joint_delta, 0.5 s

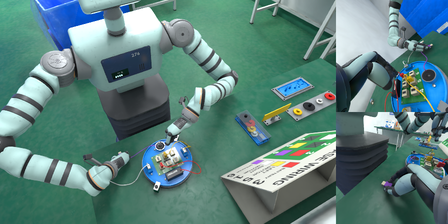R joints 79 65 -96 106 -60 66 108, 324 -157 11, -62 -4 -79, -6 100 0, 4, tips 14 28 104, 15 51 105, 5 37 57. L joints 37 41 -30 128 -136 66 155, 416 26 112, 14 -38 -91, -31 86 -41, 0, tips 18 -37 67, 15 -37 103, 5 -37 63. Torso joints 189. Base. Camera 774 -98 771, -59 22 -78, 42 91 -6

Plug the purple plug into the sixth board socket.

R518520513529500505493496t500510497i501489497m500500497 L500500500501500500500500t500500500i500499500m500500500 B500500500
